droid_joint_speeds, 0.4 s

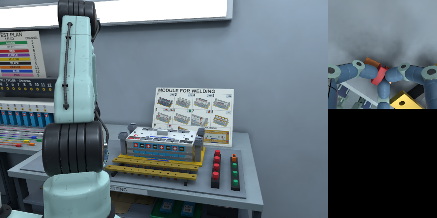R joints -28 26 130 -37 14 137, 330 169 18, 11 -3 -99, 28 -96 7, 11, tips 0 -16 132, 9 8 131, -9 8 131. Torso joints 272. Base. Camera -449 -319 526, 93 24 -28, 25 -97 -3

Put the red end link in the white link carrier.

[0.12, -0.33, -0.11, 0.82, 0.40, -1.67, 1.00, 0.000, 0.000, 0.000, 0.003, -0.001, -0.001, -0.001, -0.003, 0.002, 0.000, 0.000, 0.000, 0.000]
